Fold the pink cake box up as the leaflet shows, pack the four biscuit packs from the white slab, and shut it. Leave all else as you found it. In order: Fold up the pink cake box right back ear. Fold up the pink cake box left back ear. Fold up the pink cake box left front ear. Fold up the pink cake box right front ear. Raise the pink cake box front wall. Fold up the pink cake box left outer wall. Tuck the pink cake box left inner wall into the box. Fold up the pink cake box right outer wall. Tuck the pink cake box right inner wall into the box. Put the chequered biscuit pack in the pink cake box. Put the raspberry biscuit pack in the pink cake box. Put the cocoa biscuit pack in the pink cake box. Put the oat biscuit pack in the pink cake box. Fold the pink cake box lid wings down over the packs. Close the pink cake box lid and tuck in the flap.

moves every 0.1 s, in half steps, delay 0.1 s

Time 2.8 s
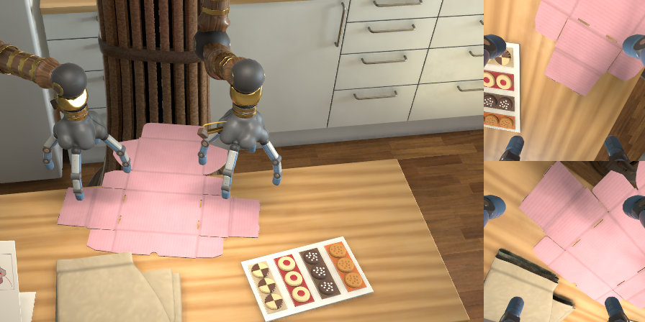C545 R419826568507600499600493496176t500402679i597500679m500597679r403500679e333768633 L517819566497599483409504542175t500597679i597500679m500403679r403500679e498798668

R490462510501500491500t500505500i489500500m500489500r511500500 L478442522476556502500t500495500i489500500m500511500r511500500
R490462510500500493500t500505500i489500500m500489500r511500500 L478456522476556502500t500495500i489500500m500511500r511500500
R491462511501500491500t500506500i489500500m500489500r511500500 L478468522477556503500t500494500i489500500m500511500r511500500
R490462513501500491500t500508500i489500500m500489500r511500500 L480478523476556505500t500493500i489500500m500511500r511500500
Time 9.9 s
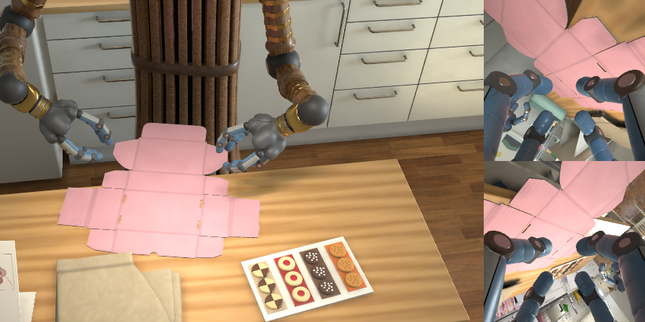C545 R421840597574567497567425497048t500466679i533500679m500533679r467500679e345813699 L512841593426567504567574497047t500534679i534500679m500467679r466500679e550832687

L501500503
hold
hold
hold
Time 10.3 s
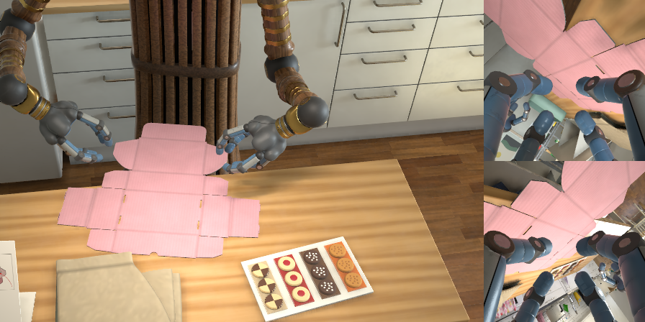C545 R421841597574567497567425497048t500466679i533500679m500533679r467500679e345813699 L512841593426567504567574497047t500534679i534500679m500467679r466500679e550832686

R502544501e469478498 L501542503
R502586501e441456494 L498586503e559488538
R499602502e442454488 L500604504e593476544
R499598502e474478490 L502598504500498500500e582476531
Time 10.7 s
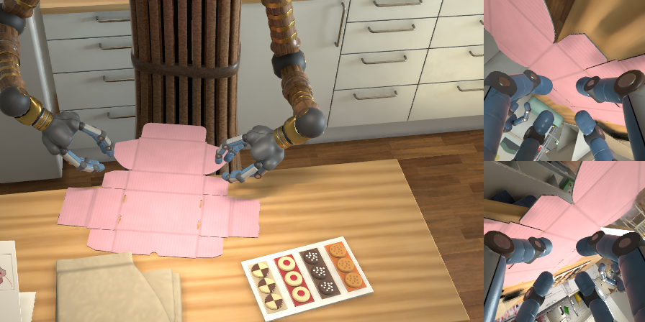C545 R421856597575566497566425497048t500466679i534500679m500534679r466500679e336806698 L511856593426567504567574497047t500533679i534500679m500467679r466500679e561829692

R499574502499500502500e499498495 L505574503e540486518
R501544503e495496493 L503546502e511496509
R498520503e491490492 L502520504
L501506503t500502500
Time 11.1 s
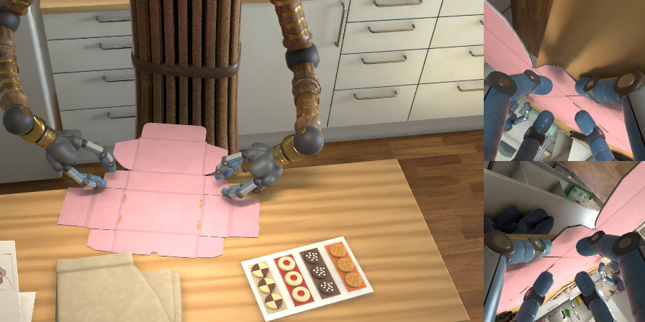C545 R421867597575567497567425497048t500466679i534500679m500534679r466500679e335805697 L512867593425567504566575497044t500530678i534500679m500467679r466500679e567828695

R501500503 Lt500504501
Lt500505502
Lt500506502
hold
R502498501 Lt500507503
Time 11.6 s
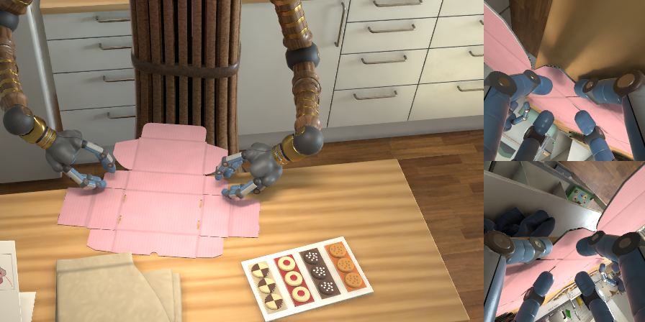C545 R421867597574567497567426497048t500466679i534500679m500534679r466500679e335805697 L512867593426567503567574497044t500531677i534500679m500467679r466500679e567827695

R503498499 Lt500508503
hold
Lt500508503
Lt500509504
Lt500510504
R506498501 L496502502
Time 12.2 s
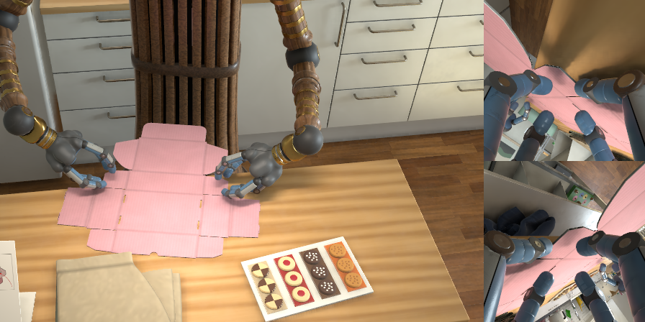C545 R421867597574567497567426497048t500466679i534500679m500534679r466500679e335805696 L512867593426567503567574497045t500531678i534500679m500467679r466500679e567827695

R518496501 L485500503t500510504
R524494502 L477500503t500510504
R522496501 L477502503t500510503
R516496500t500501499 L480500502
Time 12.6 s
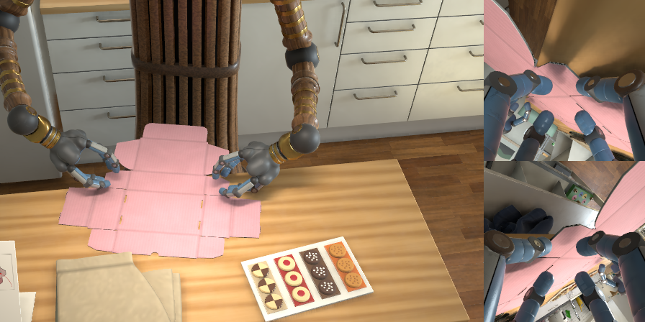C545 R424866597574568497567426497050t500464680i534500679m500534679r466500679e336806696 L509866593427568503568573497048t500535679i534500679m500467679r466500679e566828695

R515492502 L482498503
R515484502t500504499 L482490503
R515476502t500504499 L484482504t500503502
R518470501t500507498 L482474503t500499501
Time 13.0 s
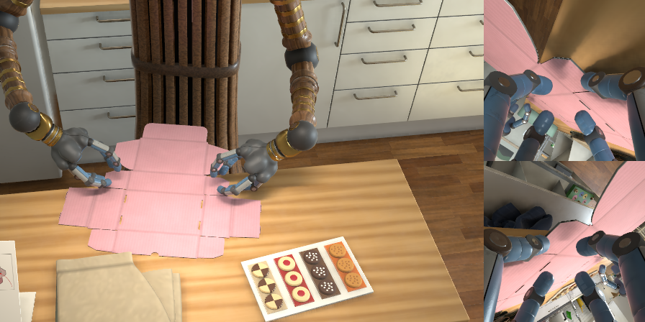C545 R425863596573568497568427497053t500461680i534500679m500534679r466500679e335805695 L508863593427568503568573497059t500545682i534500679m500467679r466500679e566828695

R524466502t500508498 L477468503t500493499
R530464503t500509497 L468464503t500487497
R540468502t500510497 L459468504t500482496
R552478502 L447474504t500479495
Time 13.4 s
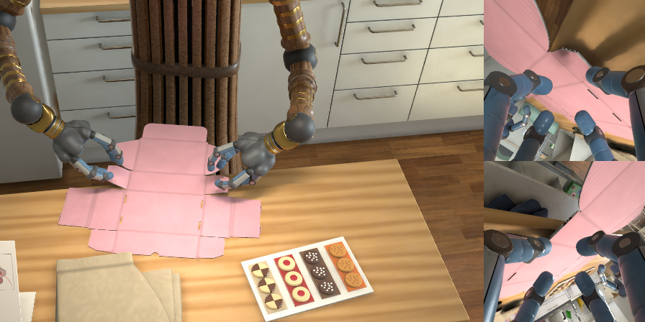C545 R430856596573568497568427497044t500470677i534500679m500534679r466500679e334804693 L504856594427569503569573497054t500540681i534500679m500467679r466500679e564828693

R550486501t500502500 L450484503t500491497
R546486501t500500501 L453488505t500500499
R551492499t500496502 L450492506
R556498500t500495501 L449498505
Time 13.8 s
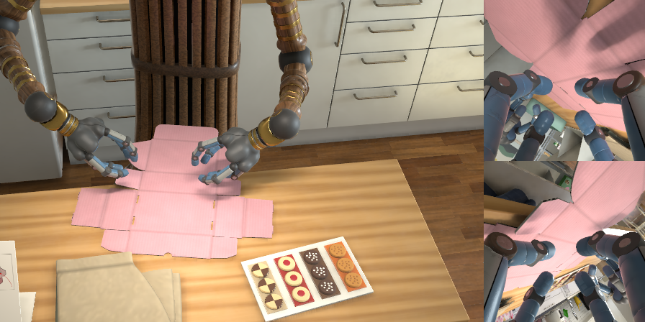C545 R441853596574567497567426497044t500470678i534500679m500534679r466500679e338807689 L492853594426567503567574497047t500533679i534500679m500467679r466500679e560830692

R556506500t500496501 L450506503
R550516501499502497500 L451516504499500502500e498502496
R543528502499500495500 L456528505499500506500
R534534501500500493500 L466534503499500509500
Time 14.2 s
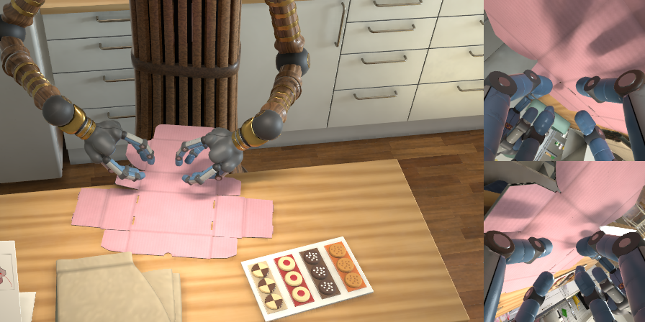C545 R452857596576565497565424497048t500466679i534500679m500534679r466500679e343811686 L481857595425566504566575497047t500533679i534500679m500467679r466500679e559830692

R527538502500500493500 L476538502
R516532500 L485532503500498504500
R509522501 L495520501
R495488501 L508488502500500500500
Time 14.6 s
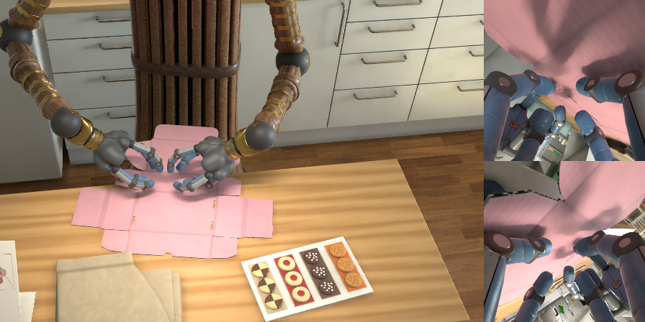C545 R456864595578563497563422497048t500466679i534500679m500534679r466500679e347814686 L477864595422563503563578498047t500533679i534500679m500467679r466500679e559830693

R479440504500502504500 L522440501499500497500
R463422504e471478502 L523414492496502495500t500506500i506500500m500494500r494500500e478506478
R456442505501500503500e474480506 L506412478492508498500t500507500i507500500m500493500r493500500e440514456
R457466503501498503500e477482503 L493436468491512499500
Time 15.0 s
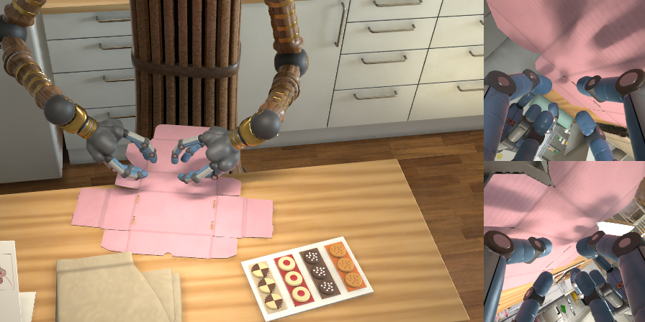C545 R449851596576565496565424497048t500466679i534500679m500534679r466500679e341810687 L481848592424564503564576493056t500538679i537500679m500463679r463500679e554831688

R469482501 L489470466491510499500
R479488500 L490492469491508499500
R485488503500500500500 L493498473491510499500m500499500
R485486503499500502500 L492498474491510499500
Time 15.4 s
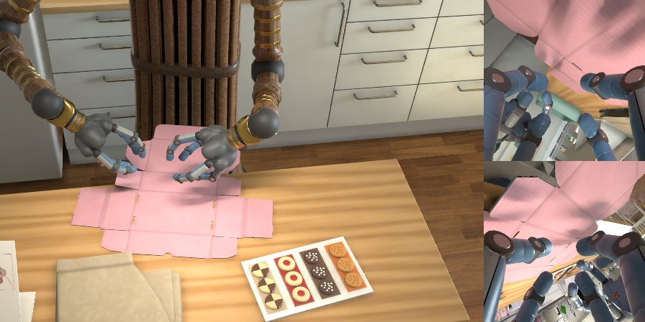C545 R443848596575566497566425497048t500466679i534500679m500534679r466500679e338807688 L479845585424565504563576484061t500540679i540500679m500460679r460500679e534833680

R483486502 L491498476492508498500
R482490499 L491498476492508498500e421492464
R485494494 L492498477492508498500e460492465
R489496491502500501500 L496498479493508496500e485494470
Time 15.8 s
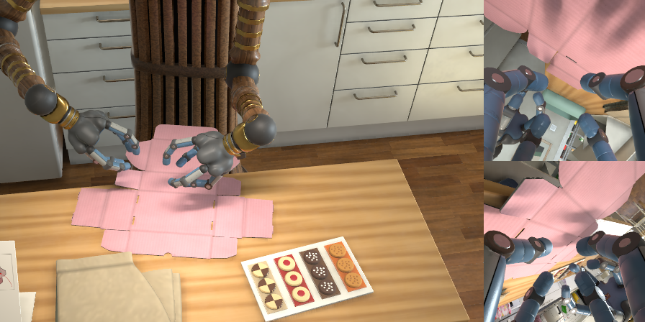C545 R439846595575566497566425497048t500466679i534500679m500534679r466500679e336806688 L476844579424565505562574475062t500540679i540500679m500459679r460500679e518832673

R491494492501500503500 L498498480493508496500e493494473
R488494493 L498498480492506498500e494496474
R486494492 L495498481492506498500e495496476
R487496490 L496498484491508495500t500496500i495500500m500504500r505500500e498494476
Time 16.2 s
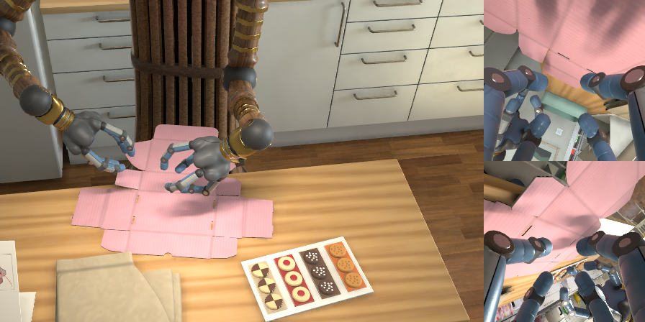C545 R436845593574567497567426497048t500466679i534500679m500534679r466500679e335805687 L475844574426567507562571468062t500540679i540500679m500459679r460500679e517831668

R487498483 L498498487492508491500t500495500m500505500e507494476
R487502479 L499500490494508487500t500495500i495500500r505500500e515498478
R488502477 L500500493494508487500t500499500i499500500m500501500r501500500e516498479
R486500476 L500500496494508487500t500496498i493500497m500507497r507500497e517496482
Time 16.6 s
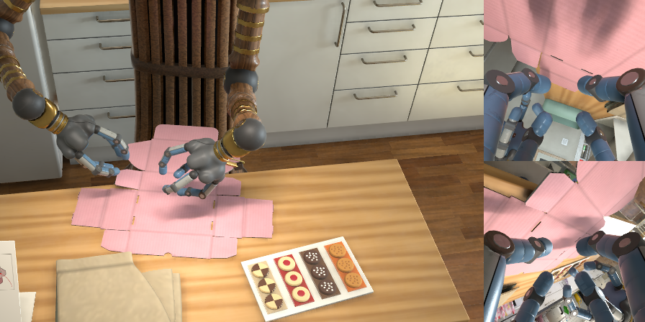C545 R432846588574567497567426497048t500466679i534500679m500534679r466500679e334804684 L475845572433574508565564460052t500535679i536500679m500464679r464500679e519830663

R487500479 L499498497494508487500t500498500i498500500m500503500r502500500e519496483
R485502478 L500500500494508487500t500496499i493500498m500506498r507500498e521498484
R487502479 L500500500494508487500t500493497i489500496m500510496r511500496e522498482
R487502479 L500498500495508488500t500501501i502500501m500499501r498500501e522496482
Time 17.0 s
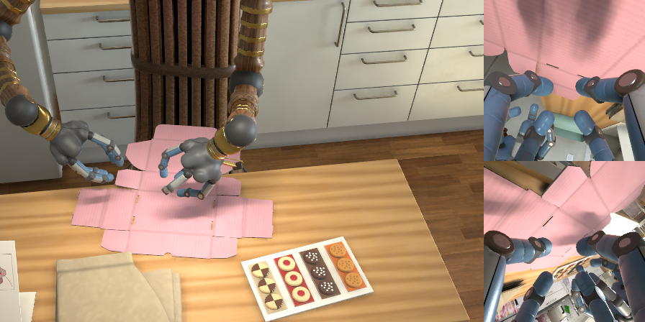C545 R429846583574567497567426497048t500466679i534500679m500534679r466500679e334803680 L474845571441581508569555453041t500531677i529500677m500470676r471500677e524830660

R488502477 L500498500496506486500i505500502r495500502e524496482
R488502477 L501500503495506485500e526496483
R488502477 L501500503495508485500e526496483
R488502477 L500500504495508485500e528494479
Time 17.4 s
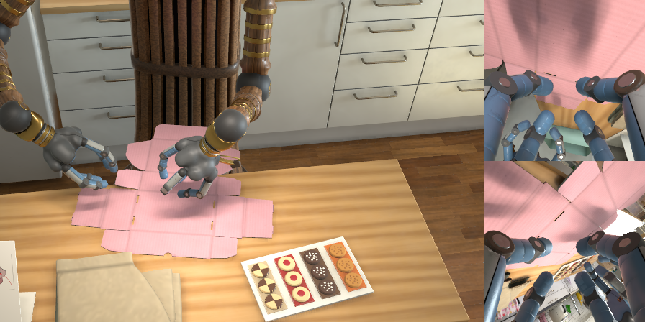C545 R426847577574567497567426497048t500466679i534500679m500534679r466500679e334802676 L475846571451587508572545447047t500534679i533500679m500467679r467500679e529829657

R488504472 L500500504496510484500e533492475
R488510468 L500502504495510481500e537488471
R489512464 L500502504493510480500e541486468
R491518460 L501504505492512477500e546482460
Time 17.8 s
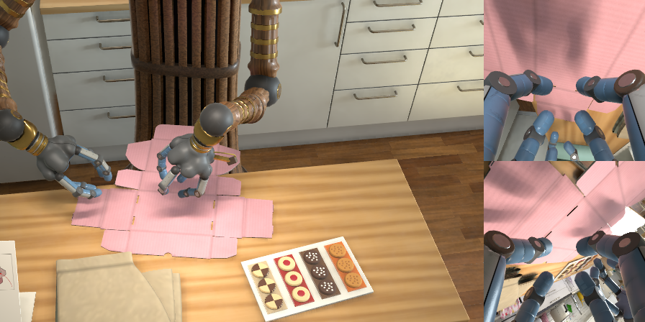C545 R422849570574567497567426497048t500466679i534500679m500534679r466500679e335801670 L475846571465593507573532440047t500534679i533500679m500467679r467500679e537827652

R492526454 L500506507493514473500e550474448
R494530450 L500510507492516470500e549468443
R495530449 L500514507490516469500e545466441
R496530451 L500530507492514470500e541468445
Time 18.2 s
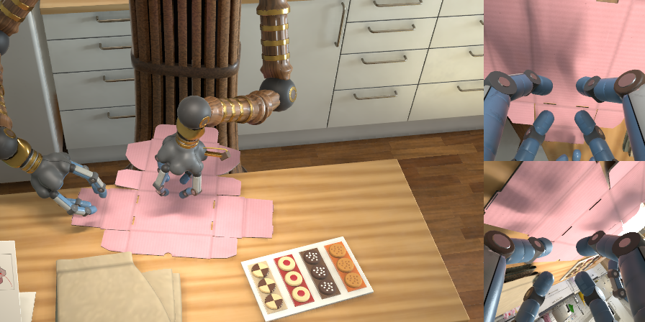C545 R421856559575567498566425497048t500466679i534500679m500534679r466500679e338800660 L475849572487599503571511431047t500534679i533500679m500467679r467500679e548821641

R496530451 L499548506493512475500e537468452
R494530450 L500570504495508485500e539472467
R496530451 L502588504e529488494
R497528468 L505578503500500500500
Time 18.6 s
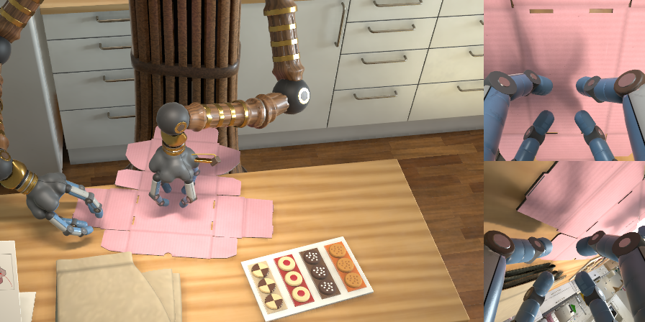C545 R419863547575567498566425497048t500466679i534500679m500534679r466500679e342799649 L476864572501600499568499426047t500534679i533500679m500467679r467500679e556816635

R501526489 L502552504
R501518503 L501530503
L500524504
Lm500499501
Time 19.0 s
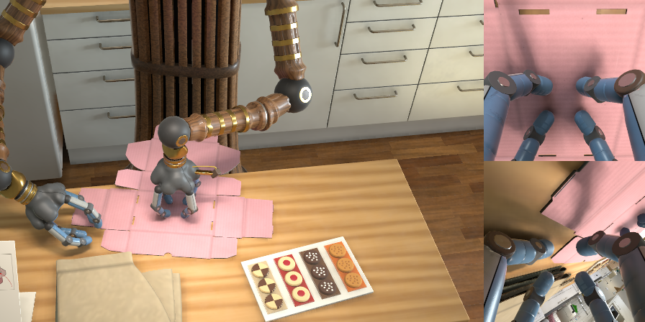C545 R419867546574567497567426497045t500469678i534500679m500534679r466500679e344800648 L476871572500600499568499426047t500534679i533500678m500467678r467500678e556817637

Rt500497501 L501526503r499500501
Rt500496501 Li501500501
Rt500495502 Lm500498501
R503498499t500494502 L501522503m500498502
R503464499 L500490504i501500502
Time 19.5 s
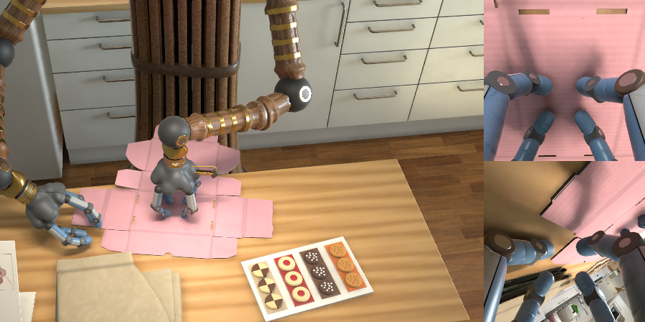C545 R419867546574567497567426497045t500469677i534500679m500534679r466500679e344800648 L476871572500600499568499426047t500533678i533500678m500467678r467500678e556817637

R503422499t500492502i502500500m500502500r498500500e473476498 L500448504502500501500
R510400506498496503500t500492500i507500500m500507500r493500500e467464493 L505410503501498503500e522466457
R522402515495490509500t500489500i513500500m500513500r487500500e472460484 L513398505501496505500i499500499m500501499e549444438
R537434519494484515500t500490499i513500500m500513500r487500500e485462470 L532422509506490513500e570448462
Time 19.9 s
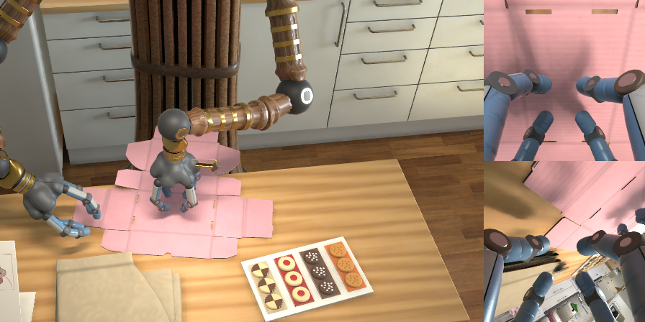C545 R420851546573569497569427499058t500459679i537500679m500537679r463500679e338793647 L476858572499600500568500427049t500534679i535500680m500465680r466500679e561812630

R549472523493480521500e496466459 L553454512510482522500e582466501
R557494526492476526500 L563476511510478527500e589478530
R557500526491476525500m500502500 L565486512512478528500e586482542
R555500525491476525500i501500500 L564490513512478528500e568496558
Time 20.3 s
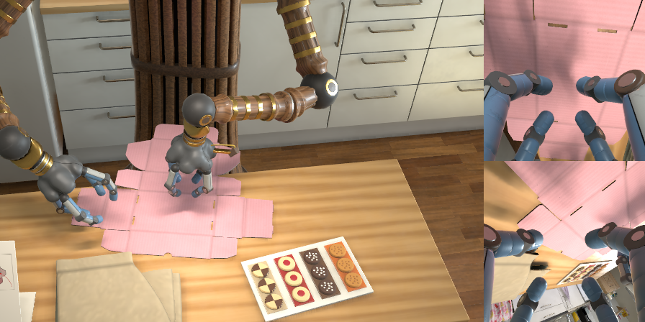C545 R430846551560580503579440514077t500451679i548500679m500548679r452500679e337786639 L486849575484599504576515437048t500534679i533500679m500466679r466500679e580806635

R554500526491476527500 L564490513513478526500
R554498526490476526500 L563490515513478526500
R553500528491476525500 L561492514510478527500
R554502526491476525500 L562492512509478524500
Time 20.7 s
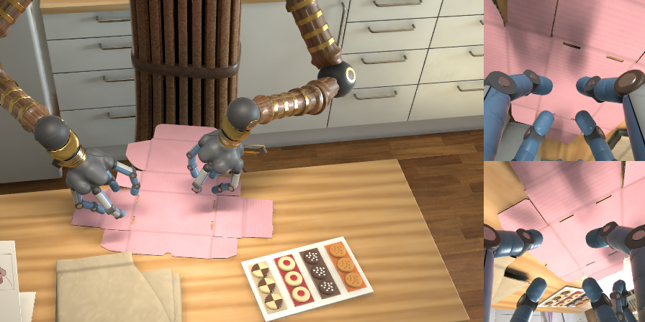C545 R441846556542590506585458533078t500451678i549500679m500549679r452500679e341780627 L499847577463593507581536453048t500534679i533500679m500466679r466500679e588811654

R554502526491476527500 L561492514511478525500
R556502527491476527500 L561494514511478525500
R554502526490478526500e554464434 L561496514511478525500
R553502528491476525500 L556500518511480525500
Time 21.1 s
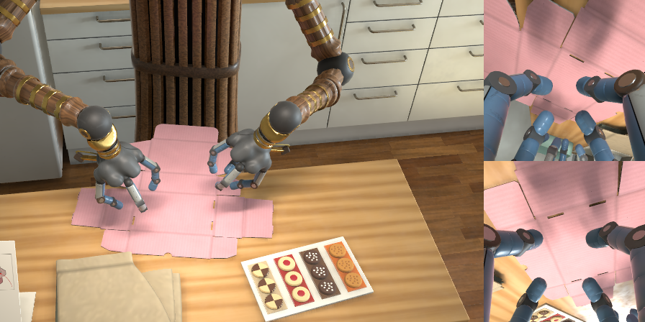C545 R453847562522597506583478551078t500451678i549500679m500549679r452500679e351772614 L512846580445583506579554470048t500534679i533500679m500466679r466500679e587817671

R553504528491476525500 L551508524512480523500
R548524525492480523500 L539528536514480520500e505502563
R538550522494484519500 L522552550515482518500e537482567
R522576515496490511500 L508570551514486515500e556466555
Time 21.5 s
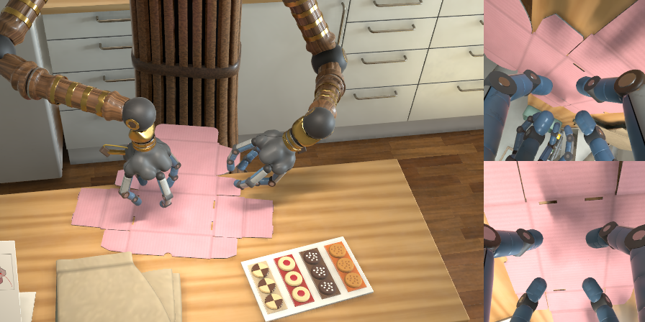C545 R463852567503600501576497565078t500451678i549500679m500549679r452500679e366769604 L522850586431572503571569488048t500534679i533500679m500466679r466500679e588817687

R508592507 L497584542510492510500e560460532
R497582501 L494572527507496504500e554460506
R495558501 L496546511e544468488
R496534502498500499500 L498522503e527478485
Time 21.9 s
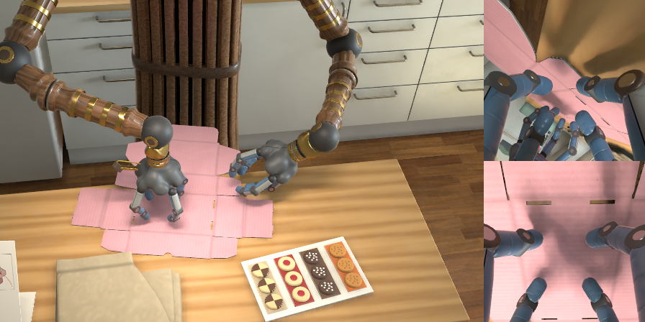C545 R465869568500600500574500567078t500451678i549500679m500549679r452500679e370776605 L521865593425567503566575497048t500534679i534500679m500466679r466500679e600810691

R498522503 Le512492491
R498524503i501500501 Lt500503501
Rt500502500i496500500m500497500r503500500 Lt500504501
R497524501t500506499i492500499m500492499r508500499 L498502499t500505502
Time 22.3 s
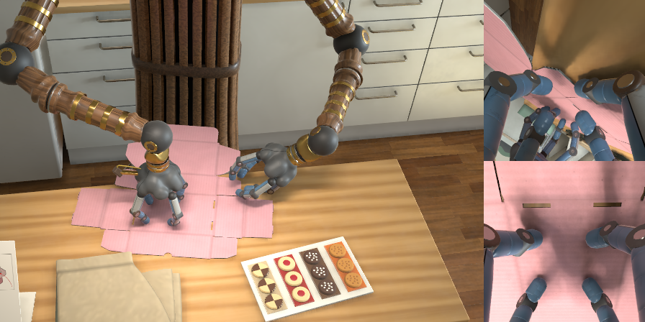C545 R465871568500600500574500567078t500451678i549500678m500548678r452500678e371777605 L522867593426567503567574497045t500531678i534500679m500466679r466500679e601809691

Rt500509498i487500497m500487497r513500497
Rm500488497r512500497 Lt500507502
Rt500506499i493500499m500493499r507500499 L488500500t500507503e504496493
Rt500501501i501500501m500501501r498500501 L477498500t500508503e510492487
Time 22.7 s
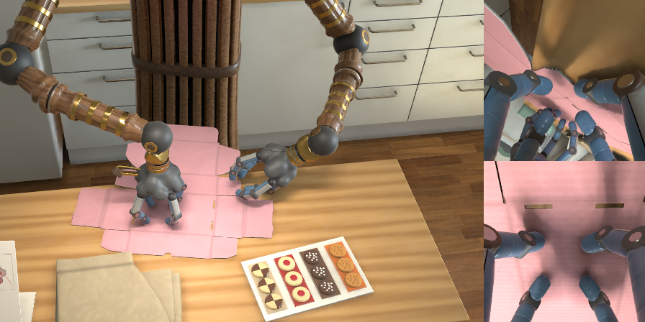C545 R464871567499600499574502567062t500456676i538500675m500538675r463500675e371776605 L521867593426567503567574497044t500530677i534500679m500466679r466500679e602808690

Rt500499501i505500502m500505502r494500502 L474498501t500508503e512490484
Rt500499501i507500502m500507503r493500502 L476500502t500508503e511490485
Rt500498501m500508503r492500502 L483496502t500508503e515486486
Rt500498502i508501503r491500503 L485492503e517486487
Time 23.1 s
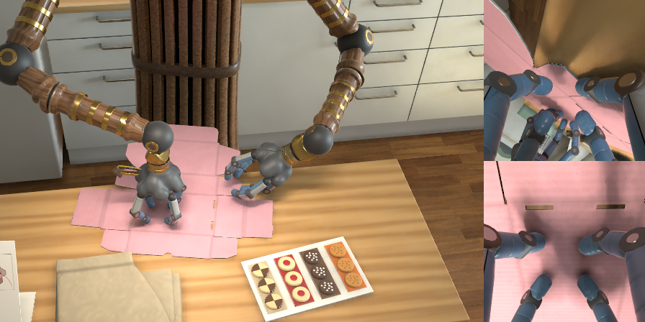C545 R464871567498600498574502567062t500456677i538499675m500537675r462500676e371776605 L518866593426568503568574497048t500534678i534500679m500466679r466500679e605805688

Rt500497502i508501503m500509504 L486486504e517484487
Ri508501503 L485478503e520482486
Rm500509504r492500503 L483470502t500499500e515484486
Ri508500503 L478464501t500495499
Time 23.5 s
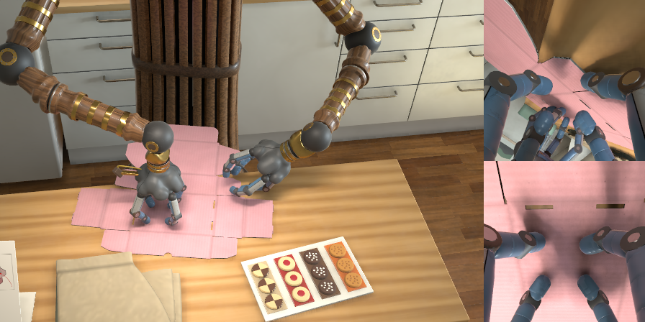C545 R465871567499600498574502567063t500455677i539500676m500538675r460500676e371776605 L517863593427568503568573497057t500543682i534500679m500466679r466500679e610801685

Rt500497502 L468462503t500492498
L457466503t500489497
Rm499509503 L445474503t500487497
Rr493501502 L439484502t500489497
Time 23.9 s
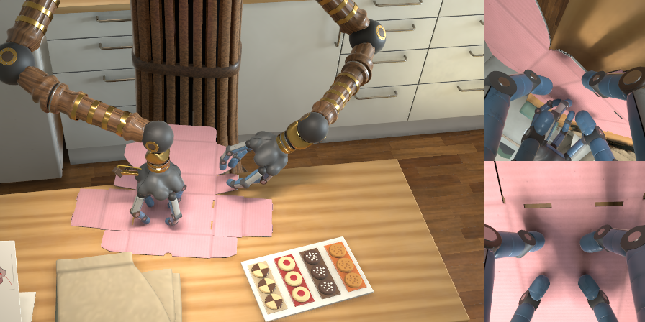C545 R465871567499600498574502567066t500453678i541498676m501539676r459499677e371776605 L513855594428569503569572498052t500538680i534500679m500466679r466500679e611799683

L432496502t500496500
L434502503t500506504
Rt500498501i507502502 L438508504t500513507
L441516506t500517508
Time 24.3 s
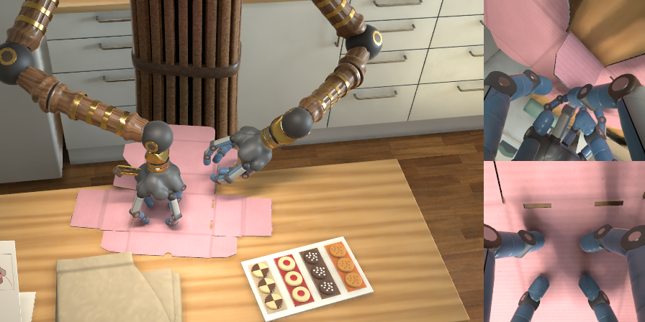C545 R464871567499600498574502567066t500454678i541499676m501540676r458500677e371776605 L500853594426568503567574497032t500518672i534500679m500466679r466500679e606803679

L447526504500500504500t500521509
L454532504500500507500t500515505
L464536502500500507500t500508502
L473536503499500506500
